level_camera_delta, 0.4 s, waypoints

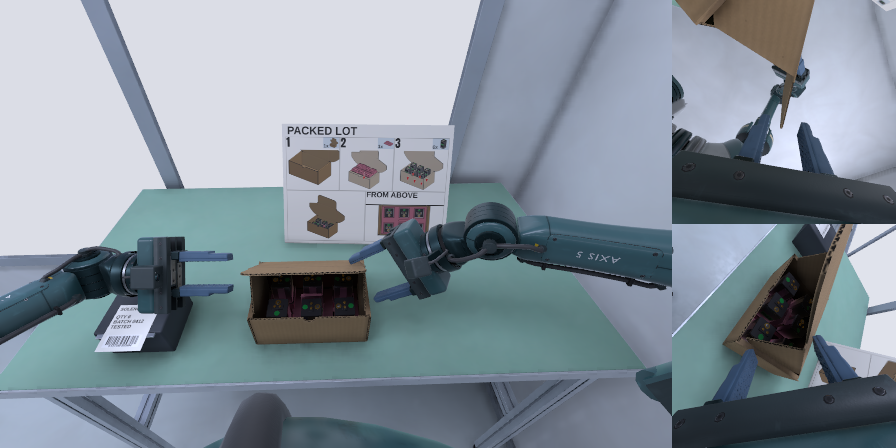R 58 415 327, -70 69 18, -55 -68 49, 70. L -169 354 286, 100 -8 -5, -2 -73 68, 36. Base. Camera 572, 0 67 75, 100 0 0

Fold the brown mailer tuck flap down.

R500501500500500500499 L509499499500500500500 B500500500
